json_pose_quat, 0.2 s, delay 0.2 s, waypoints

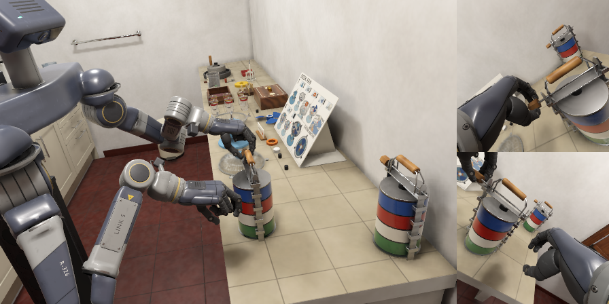R 442 -59 970, 33 7 -94, 92 20 34, 37, tips 15 21 125, 24 73 126, 7 73 126, -10 40 66, -21 40 59. L 492 182 1012, 34 3 -94, -93 -14 -34, 16, tips 15 -32 124, 23 -62 125, 7 -62 125, -10 -43 56, -21 -39 53. Base. Camera 549 -694 1471, -11 88 -46, 99 6 -12
{"right": {"position": [0.442, -0.059, 0.970], "rotation": [0.109, 0.618, 0.766, 0.136], "gripper": 0.037, "thumb": [0.015, 0.021, 0.125], "index": [0.024, 0.073, 0.126], "middle": [0.007, 0.073, 0.126], "ring": [-0.010, 0.040, 0.066], "little": [-0.021, 0.040, 0.059]}, "left": {"position": [0.492, 0.182, 1.012], "rotation": [0.124, -0.746, 0.643, -0.123], "gripper": 0.016, "thumb": [0.015, -0.032, 0.124], "index": [0.023, -0.062, 0.125], "middle": [0.007, -0.062, 0.125], "ring": [-0.010, -0.043, 0.056], "little": [-0.021, -0.039, 0.053]}, "base": [0.000, 0.000, 0.000]}

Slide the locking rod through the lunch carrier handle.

{"right": {"position": [0.442, -0.059, 0.971], "rotation": [0.109, 0.618, 0.767, 0.135], "thumb": [0.016, 0.020, 0.125]}, "left": {"position": [0.495, 0.169, 1.011], "rotation": [0.124, -0.743, 0.646, -0.120], "gripper": 0.001, "thumb": [0.017, -0.048, 0.119], "index": [0.023, -0.054, 0.122], "middle": [0.006, -0.053, 0.121], "little": [-0.020, -0.039, 0.053]}, "base": [0.001, 0.001, 0.000]}
